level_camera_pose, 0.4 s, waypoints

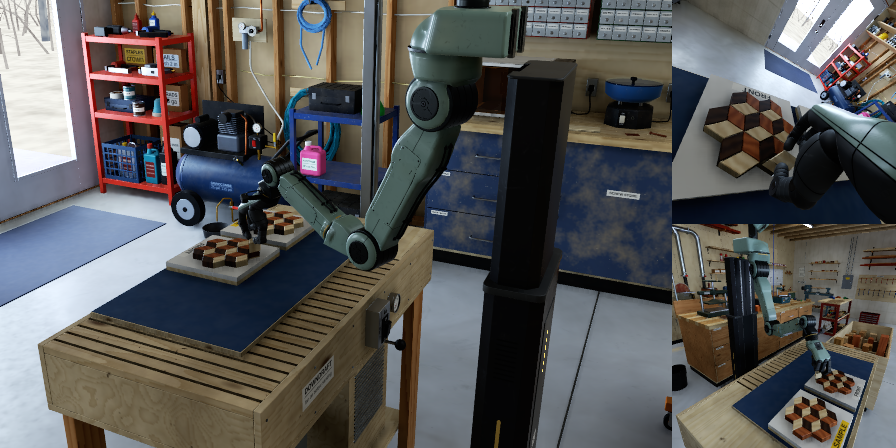R -230 745 1816, 2 100 -2, -57 2 82, 13, tips 22 33 129, 23 77 131, 8 54 76, -14 51 68. Base. Camera 827, 0 36 93, 100 0 0
R442686704502600498443502582013t500500500i500500500m500500500r500500500 B500500500

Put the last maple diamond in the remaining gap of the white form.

R441689704502600499443502582000t500506497i501492497m500499501r500499501
